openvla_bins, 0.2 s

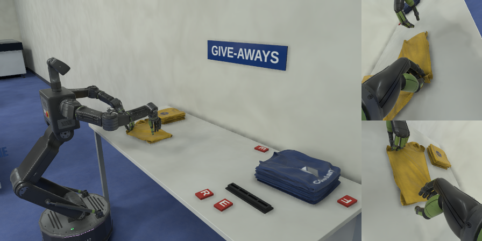R -187 75 2013, 4 94 34, 3 -34 94, 32, tips 15 23 124, 21 70 125, 4 70 125, -12 71 122, -28 73 109. L -392 70 2216, 6 95 31, -90 -8 43, 0, tips 15 -49 120, 21 -60 126, 2 -56 124, -13 -52 122, -27 -53 110. Base. Camera 828, -3 -94 -34

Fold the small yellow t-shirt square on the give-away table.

128 133 136 136 107 122 87 128 128 128 128 129 128 128 129 128 128 129 128 128 128 128 128 128 128 128 128 128 0 128 128 128 128 128 128 128 128 128 128 128 128 128 128 128 128 128 128
